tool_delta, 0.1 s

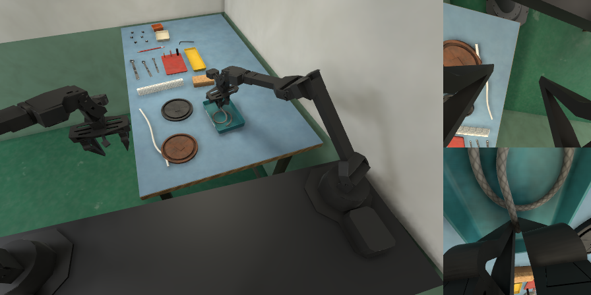R -11 673 742, -19 97 16, -81 -6 -59, 5. L -328 521 380, 2 100 -1, -96 1 -28, 66. Camera 698, 0 80 60, 100 0 0

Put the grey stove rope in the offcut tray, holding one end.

R500500500500500500496 L500500500500500500500
